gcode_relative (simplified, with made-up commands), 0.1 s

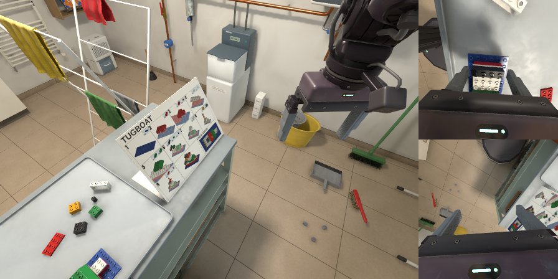R 387 -216 424, 0 0 -100, 0 100 0, 110. L 135 394 60, 0 0 -100, 59 81 0, 75. Base. Camera 131 -2 702, 66 -3 -75, -4 -100 0

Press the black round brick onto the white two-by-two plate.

T2 G91 G1 X-0.2 Y0.0 Z13.1
